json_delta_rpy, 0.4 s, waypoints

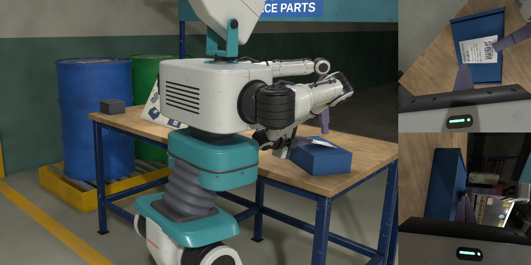R 537 41 109, 98 4 -19, 19 -8 98, 0. L 647 52 131, 15 -6 -99, -92 37 -16, 0. Base. Camera -669 -921 542, 56 78 -26, 81 -58 1

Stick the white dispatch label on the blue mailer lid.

{"right": {"position": {"x": -3.1, "y": 2.4, "z": -12.0}, "rotation": {"roll": 0.0, "pitch": 0.0, "yaw": 0.1}}, "left": {"position": {"x": -16.7, "y": -39.6, "z": -31.1}, "rotation": {"roll": 0.5, "pitch": 1.2, "yaw": 0.1}}}
